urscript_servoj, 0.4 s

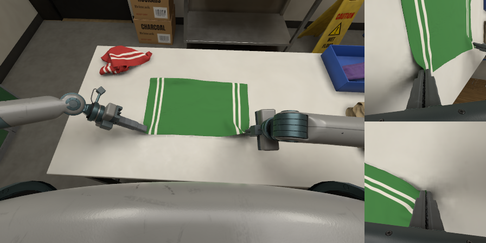R joints 45 62 -86 144 -151 84 -7, 392 -270 824, 34 1 -94, -94 -3 -34, 2. L joints 52 64 -92 117 107 -32 22, 409 161 823, -4 -77 -64, -3 -64 77, 2. Torso joints 757. Base. Head 0 63. Camera 117 0 1462, 45 0 -89, 0 -100 0
servoj([0.7848, 1.0790, -1.4961, 2.5152, -2.6384, 1.4575, -0.1279]) # right
rq_move(251) # right
servoj([0.9141, 1.1090, -1.6030, 2.0398, 1.8749, -0.5661, 0.3871]) # left
rq_move(251) # left
set_torso([0.757])
set_base([0.000, 0.000, 0.0000])
set_head([0.0009, 1.0973])

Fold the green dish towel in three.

servoj([0.7811, 1.0784, -1.4981, 2.5136, -2.6441, 1.4555, -0.1268]) # right
rq_move(231) # right
servoj([0.9161, 1.1107, -1.6038, 2.0436, 1.8735, -0.5653, 0.3900]) # left
rq_move(221) # left
